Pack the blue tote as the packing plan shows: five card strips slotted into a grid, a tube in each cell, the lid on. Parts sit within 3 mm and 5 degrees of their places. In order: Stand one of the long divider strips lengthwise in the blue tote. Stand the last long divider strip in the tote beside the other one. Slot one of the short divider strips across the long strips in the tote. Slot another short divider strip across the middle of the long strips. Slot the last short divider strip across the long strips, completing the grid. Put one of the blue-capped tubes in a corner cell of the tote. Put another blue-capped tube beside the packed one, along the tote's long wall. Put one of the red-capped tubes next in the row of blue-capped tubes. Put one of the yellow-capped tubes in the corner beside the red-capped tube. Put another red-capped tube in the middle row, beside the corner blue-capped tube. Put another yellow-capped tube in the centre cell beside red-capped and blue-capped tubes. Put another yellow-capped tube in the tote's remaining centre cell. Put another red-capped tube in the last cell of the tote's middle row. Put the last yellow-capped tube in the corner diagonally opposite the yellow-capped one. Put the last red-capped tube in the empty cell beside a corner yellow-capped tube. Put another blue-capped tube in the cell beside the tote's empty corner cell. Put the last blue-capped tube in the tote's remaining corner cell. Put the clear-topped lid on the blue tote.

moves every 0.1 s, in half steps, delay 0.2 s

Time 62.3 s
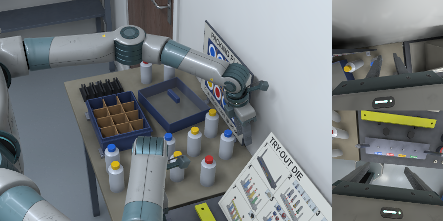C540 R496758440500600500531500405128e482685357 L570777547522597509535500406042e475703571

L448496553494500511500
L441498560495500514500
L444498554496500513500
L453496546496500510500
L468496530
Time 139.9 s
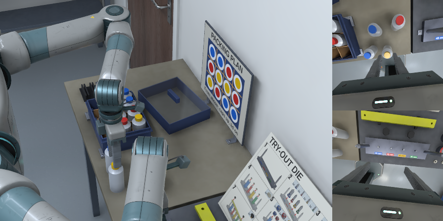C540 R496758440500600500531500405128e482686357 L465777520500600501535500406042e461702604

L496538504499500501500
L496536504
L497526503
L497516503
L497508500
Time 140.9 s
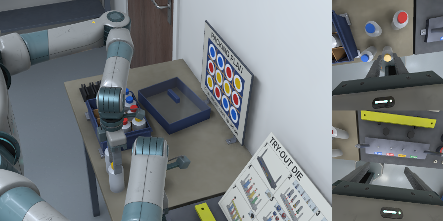C540 R496758440500600500531500405128e482686357 L465785520499600500535500406041e461708604

hold
L496494501
L496472501
L496444501
L497412500e499432501
L497388500
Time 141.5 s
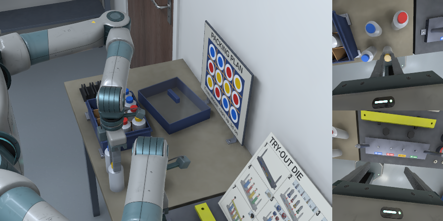C540 R496758440500600500531500405128e482686357 L465783520499600500535500406024e461707604

L497372500
L494368506
L486386534
L477412570500500500500
L469444604e419472594
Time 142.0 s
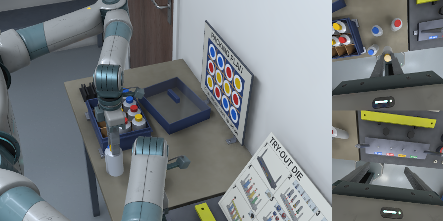C540 R496758440500600500531500405128e482686357 L465763520500600500535500406024e460692605

L463466624e401488610
L459482633e387502616
L456490636e377512612
L458494638e367520608
L458496638e361522597
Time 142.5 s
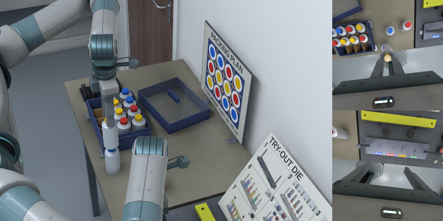C540 R496758441500600500531500405128e482686357 L460751539500600499535499406024e444685622

L458498638e354526590
L458498638e350526580
L458500638e347530568
L458502638e348530556
L459504636e345526547
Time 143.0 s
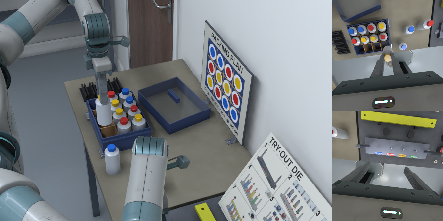C540 R496758440500600500531500405128e482686357 L452750566500600499535499406024e415690643

L459506633
L461510626
L463512612
L471516589
L480518567
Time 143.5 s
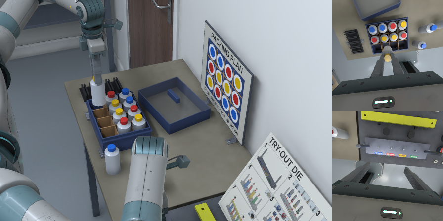C540 R496758441500600500531500405128e482686357 L445751593500600499535499406024e384695652

L486514540
hold
hold
hold
hold
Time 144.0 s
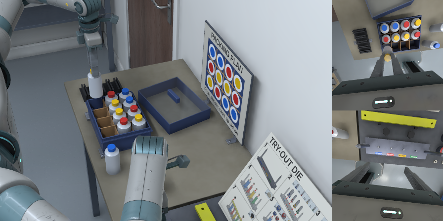C540 R496758441500600500531500405128e482686357 L441754606500600499535500406024e371699653

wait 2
L500512497
L500530494
L499554496
L499572496
L499586499
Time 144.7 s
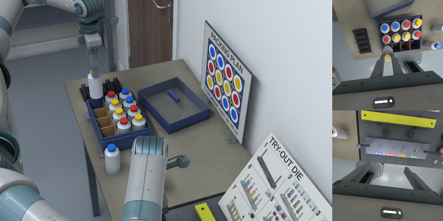C540 R496758441500600500531500405128e482686357 L441756606500600500535500406024e371699653

L499592499
L497592500
L496586499e504522499
L496572499e504516499
L499554499
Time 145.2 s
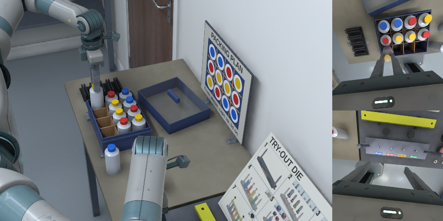C540 R496758441500600500531500405128e482686357 L441773606499600500535500406024e371704653

L499534499
hold
hold
hold
hold
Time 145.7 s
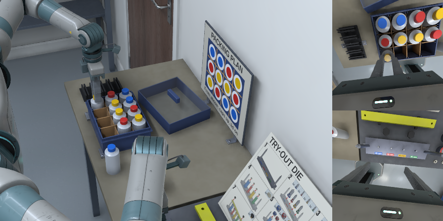C540 R496758441500600500531500405128e482686357 L441783606500600500535500406024e371707653

hold
L499498499500500500517
hold
hold
hold
L499494499
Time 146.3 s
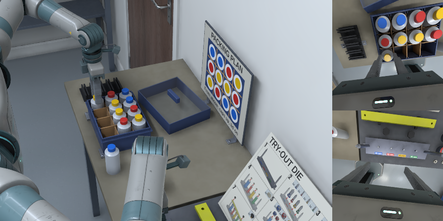C540 R496758441500600500531500405128e482686357 L441784606500600500535500406041e371707653

L500470494
L507446484
L528442454
L548454422
L565470396e647490484
L572482383
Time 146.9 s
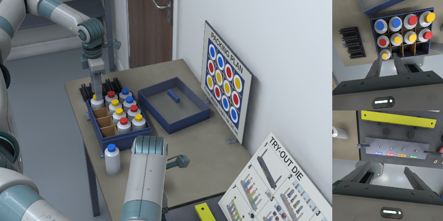C540 R495757441500600500531500405128e482686357 L443777602500600500535500406041e373705653

L575488377
L573490376
L573492376
L573494376e655496433
L573496376
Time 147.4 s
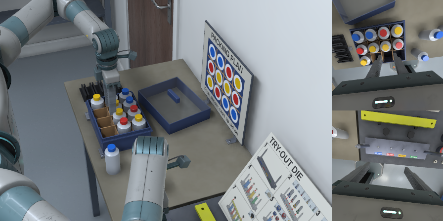C540 R496758441500600500531500405128e482686357 L458773579499600500535501406041e404704648

L573496376
L573498376
L573500376
L575502377
L573502379e609502391
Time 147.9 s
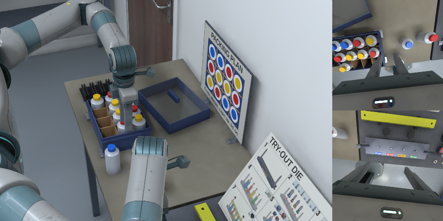C540 R496758440500600500531500405128e482686357 L473773555499600500535501406041e434704633

L573504379
L572506380
L568508387
L561510397
L548514419
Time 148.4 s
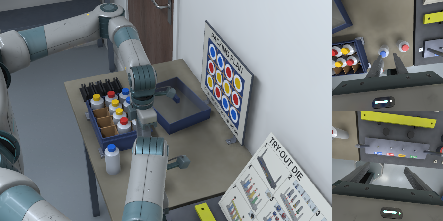C540 R496758440500600500531500405128e482685357 L487774533499600500535501406041e456705611

L536516440
L521512464
hold
hold
hold
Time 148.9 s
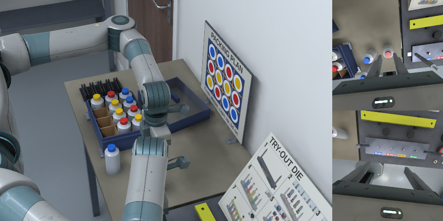C540 R496758440500600500531500405128e482685357 L497777517499600500535501406041e466707596

hold
L499514501
L497528503
L496536504
L496536504
L497528503
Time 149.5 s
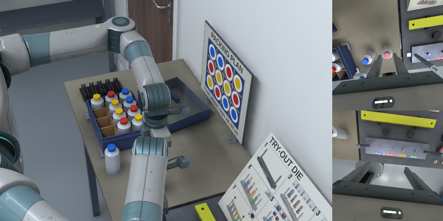C540 R496758440500600500531500405128e482685357 L498779516500600500535500406041e466708595

hold
L497506500
L497502500
hold
L497500500500500500479
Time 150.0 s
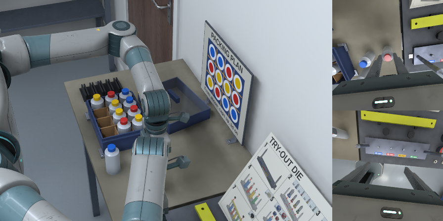C540 R496758440500600500531500405128e482685357 L497784516500600500535500406041e466712595

hold
hold
hold
L497484503
L497458503
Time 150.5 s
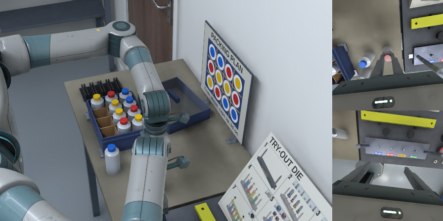C540 R496758440500600500531500405128e482685357 L497784516500600500535500406025e466712595

L497424503
L496394501
L496374501
L497360500
L486372517
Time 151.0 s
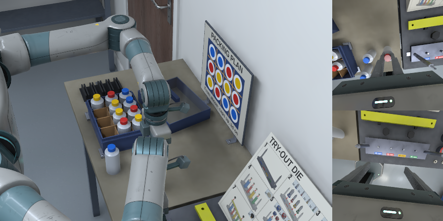C540 R496758440500600500531500405128e482685357 L497775516500600500535500406024e466706595

L464400549e469436546
L442434583500500500500
L426460607
L419478617
L415488621
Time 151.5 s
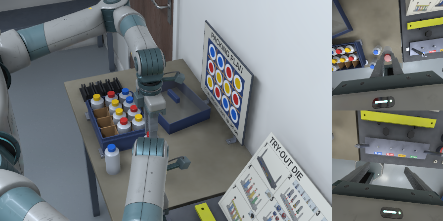C540 R496758440500600500531500405128e482686357 L492752524501600500535500406024e462692601

L415492621
L415496621
L414498623e387506602
L414500623e380506595
L414500623e370506591
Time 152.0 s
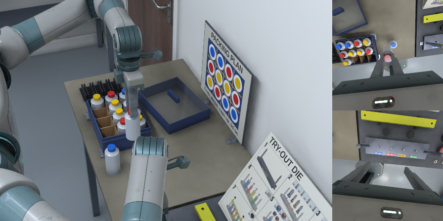C540 R496758440500600500531500405128e482686357 L476750548501600500535499406024e444692623

L415502621
L415502621
L415506621
L418508616
L424512607
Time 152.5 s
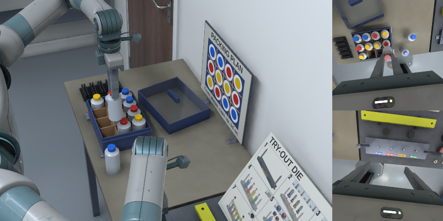C540 R496758440500600500531500405128e482686357 L460750572501600499535499406024e418694642

L436514591e375512534
L450518571e404514521
L465516547e435508512
hold
hold
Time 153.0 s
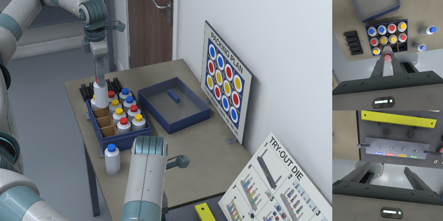C540 R495758441500600500531500405128e482686357 L447753591500600499535499406024e390698651

hold
hold
L499514499
L500530500
L500554500
L499572501
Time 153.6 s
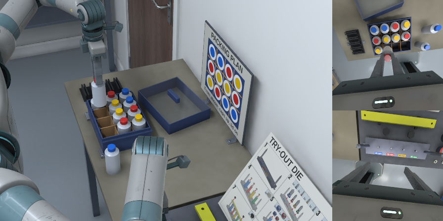C540 R496758441500600500531500405128e482686357 L446754593500600500535500406024e386699652

L497586500
L497592500
L497592497
L499588499
L499574499
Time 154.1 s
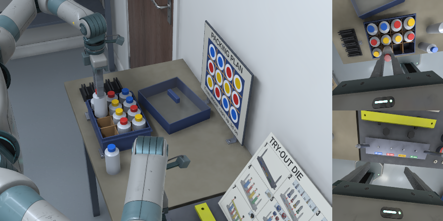C540 R496758441500600500531500405128e482686357 L446769593499600500535500406024e385705652

L499554499
L499532499
hold
hold
L497500500
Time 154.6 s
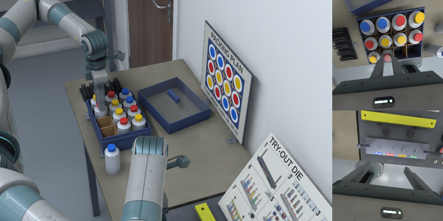C540 R496758441500600500531500405128e482686357 L446782593500600500535500406024e385711652

hold
hold
L499500499500500500518
hold
hold
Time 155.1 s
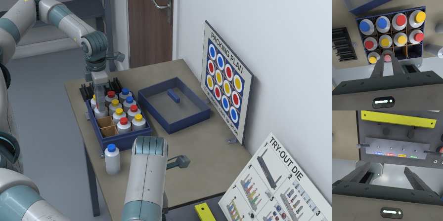C540 R496758441500600500531500405128e482686357 L446783593500600500535500406026e384711652

hold
L499482499e506484500
L501456496e513474498
L515440476e538474495
L537444442
L560460413
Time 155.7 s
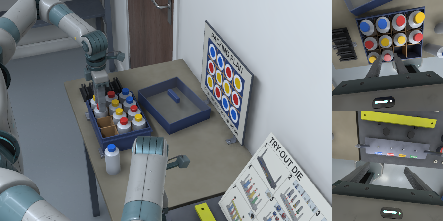C540 R496758441500600500531500405128e482686357 L446781593500600500535500406042e385710652

L574476396
L578484389
L578490386e656500434
L576494384e650498429
L578496383
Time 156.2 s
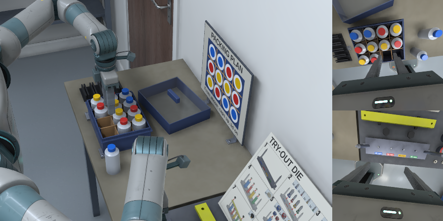C540 R496758441500600500531500405128e482686357 L457774578500600500535500406042e408708647

L579502384
L581500386
L576506390
L568510399
L555514414
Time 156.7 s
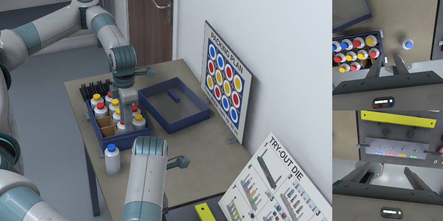C540 R496758440500600500531500405128e482686357 L473773555499600500535501406042e436708631

L542518434
L529516456
hold
L506504491
hold
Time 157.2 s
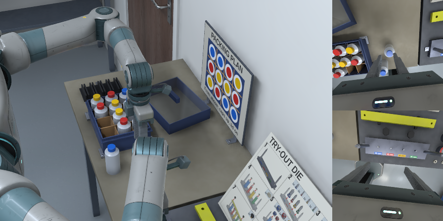C540 R496758440500600500531500405128e482686357 L485776539499600500535501406042e451711616

hold
hold
L497514503
L497528503
L497538503
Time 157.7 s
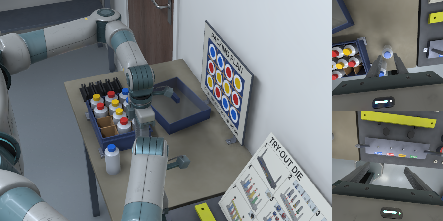C540 R496758440500600500531500405128e482686357 L486777537500600500535500406042e452712615

L497536503
L496526501
L497516500
hold
hold
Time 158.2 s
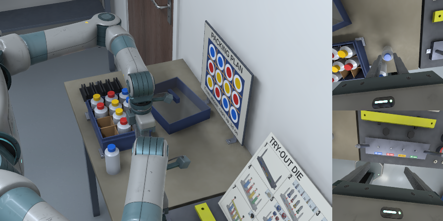C540 R496758440500600500531500405128e482686357 L486784538500600500535500406042e452715615

hold
L497498503500500500478
hold
hold
hold
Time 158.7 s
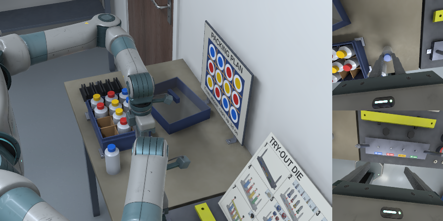C540 R496758440500600500531500405128e482686357 L486784538500600500535500406026e452716615

L497494500
L497472500
L497444500
L497410500e504442501
Re503492503 L496386501e506424500
L497370503
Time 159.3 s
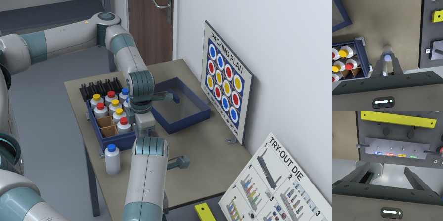C540 R496758440500600500531500405128e482686357 L486781538500600500535500406025e452714615

L494366506
L475384529
L451410556
L429442584
L416466600
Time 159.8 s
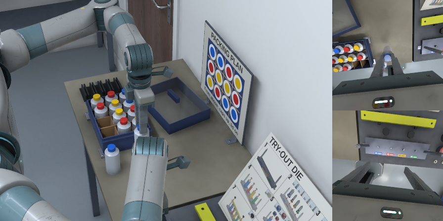C540 R496758440500600500531500405128e482685357 L485757539500600500535500406025e452699616

L408484609e392496590
L407494610e382502589
L407500610e374504584
L408504609
L411508603
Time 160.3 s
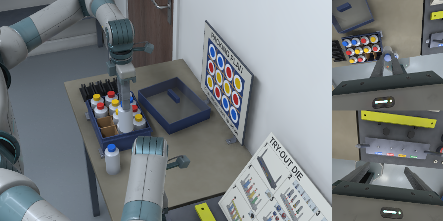C540 R496758440500600500531500405128e482685357 L470750557501600500535499406025e433695633

L419512592
L436518572
L454522553
L474518530
L486510514
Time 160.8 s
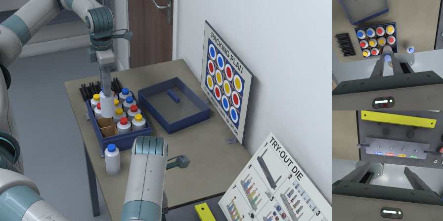C540 R495758441500600500531500405128e482685357 L453752577500600499535499406025e407698647

hold
hold
hold
L497512500
L499530499
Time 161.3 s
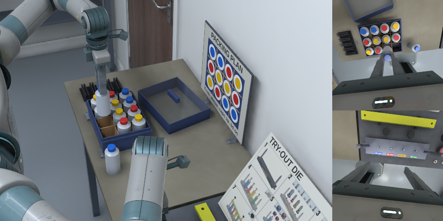C540 R496758440500600500531500405128e482685357 L450754581500600500535500406025e402700649

L499554499
L499572499e496530501
L499586499e497540500
L497592500e496542499
L497592500
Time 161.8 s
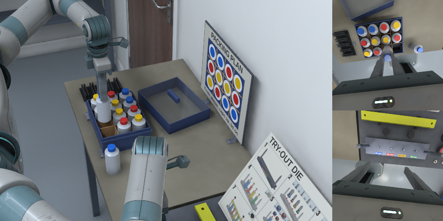C540 R496758440500600500531500405128e482685357 L450761580499600500535500406025e401704649

L497586500
L497574500
L497556500
L499534499
hold
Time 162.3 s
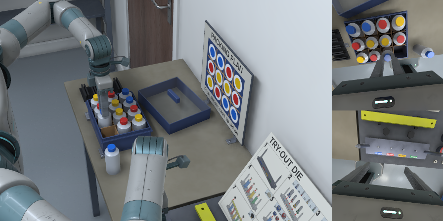C540 R496758441500600500531500405128e482685357 L450780581499600500535500406025e400712649

hold
hold
hold
L497500500501500499517
hold
hold
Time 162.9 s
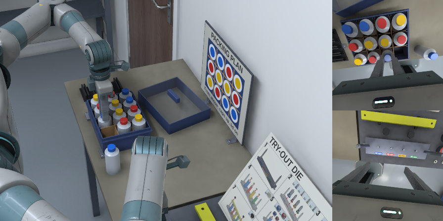C540 R496758440500600500531500405128e482685357 L450783580500600500535500406025e400714649

hold
L499482499
L499456496
L504440476
L512442442
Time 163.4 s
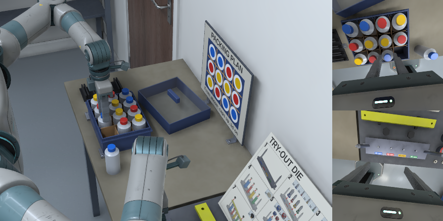C540 R496758441500600500531500405128e482685357 L450783580500600501535500406042e400714649

L520458408
L527474387e635490445
L529486375
L529494372
L525502377
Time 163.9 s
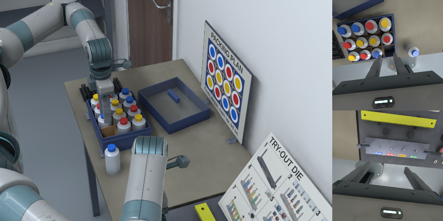C540 R496758441500600500531500405128e482685357 L454774566500600501535501406042e415711644

L523508388
L517514408
L515520431
L508518455
L504512476
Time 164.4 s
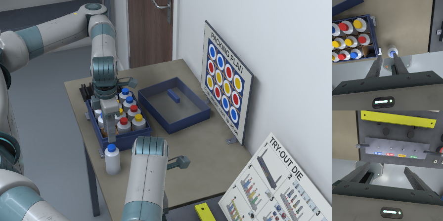C540 R496758440500600500531500405128e482685357 L459775544500600501535501406042e440713627

L500506492
hold
L497500500
hold
hold
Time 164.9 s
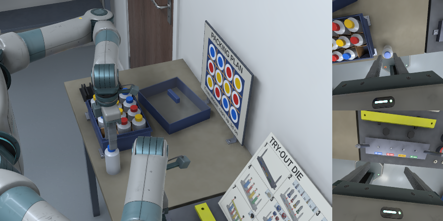C540 R496758440500600500531500405128e482685357 L460777540500600501535501406042e445715622

L497512500
L497526503
L497536503499502501500
L497536503
L496528501
L496518501
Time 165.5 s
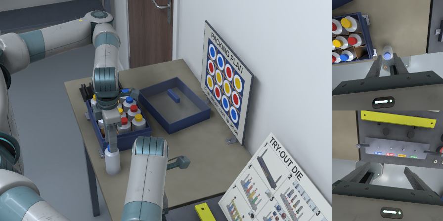C540 R496758440500600500531500405128e482685357 L460780540500600501535501406042e445717622

hold
hold
hold
L497498500500500500479
hold
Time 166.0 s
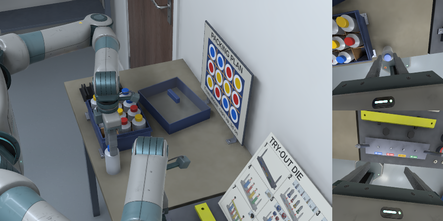C540 R496758440500600500531500405128e482685357 L460784540500600500534500406042e444720623

hold
hold
L499496501
L499474501
L499448501
L497416500e509436503
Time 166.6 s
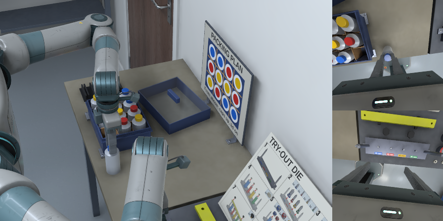C540 R496758440500600500531500405128e482685357 L460784540499600500535500406025e444720623

L497392500
L497376500
L496370504
L492380526
L487400554
